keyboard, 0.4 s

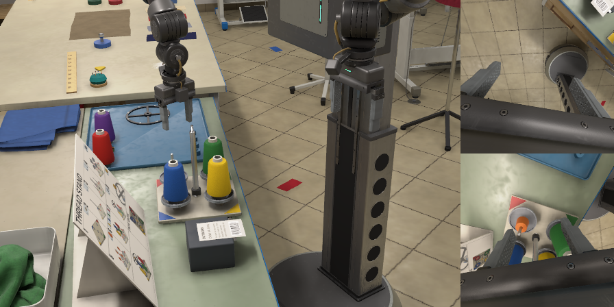R -180 786 1692, 0 100 0, 77 0 64, 72. L 244 572 1235, 0 100 0, -53 0 85, 110. Base. Camera 984, -2 47 88, 100 3 0

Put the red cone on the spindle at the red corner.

R> a86 f15 w38
